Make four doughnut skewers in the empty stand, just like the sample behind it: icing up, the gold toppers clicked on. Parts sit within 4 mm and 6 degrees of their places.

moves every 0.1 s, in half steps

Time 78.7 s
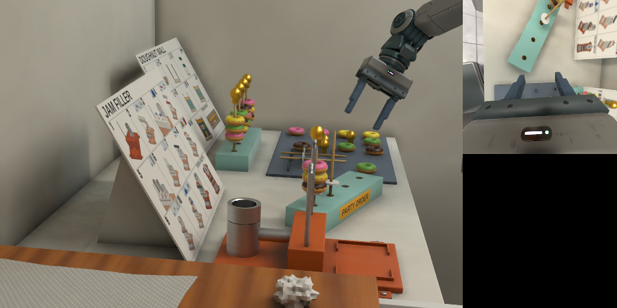C516 R573585621454582466413451501062e654502585

R537564587466540450500e377494573
R535566587470540449500e375516569
R529572572479532456500e388534555
R520574552489522468500e409544538
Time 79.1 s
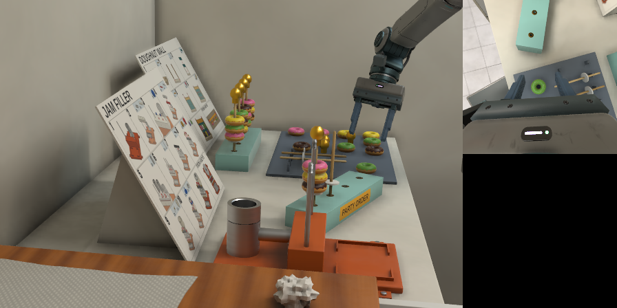C516 R581600640475586455407492537062e629504599

R512562528497512483500e438540518
R504542513499506494500e463530506
R502522502
hold
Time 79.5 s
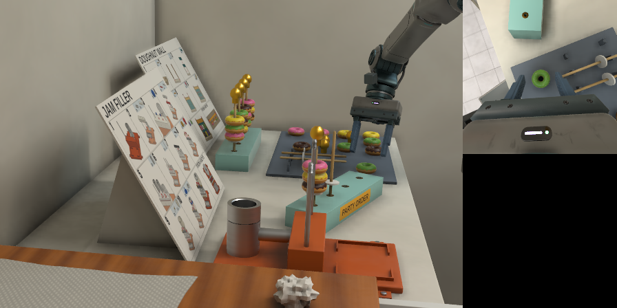C516 R582610643479586454409500542062e620510602

hold
hold
hold
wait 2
R500512500
